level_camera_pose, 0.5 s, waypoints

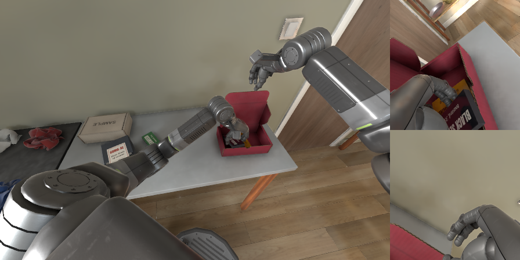R 226 294 504, -2 98 20, -8 -21 98, 20, tips 15 29 125, 24 65 125, 6 64 126, -10 41 66, -21 39 59. L 168 516 403, -8 100 3, -96 -7 -28, 52, tips 15 -13 125, 23 -79 125, 7 -80 126, -10 -40 61, -21 -39 55. Base. Head 31 45. Camera 1378, -2 74 68, 100 2 0
R556574376498598520492479598020t500500500i500500500m500500500r500500500l500500500 L542629351492600503404493472052t500500500i500500500m500500500r500500500l500500500 B500500500 E500500

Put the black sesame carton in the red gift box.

R556574376498598520492480598020r500500501 L544628353492599511404495473037t500488499i499506500m500507499r500500496l500500497
